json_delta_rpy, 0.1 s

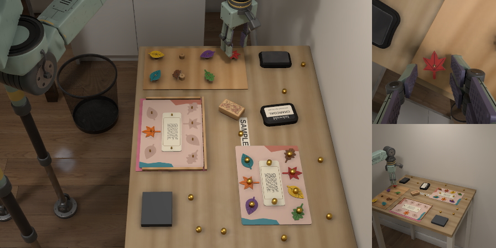R 749 217 54, 0 0 -100, -87 -50 0, 45. Base. Camera 602 -820 1016, 0 61 -79, 100 0 0

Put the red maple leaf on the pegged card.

{"arm": {"position": {"x": 0.0, "y": 0.1, "z": -3.0}}}
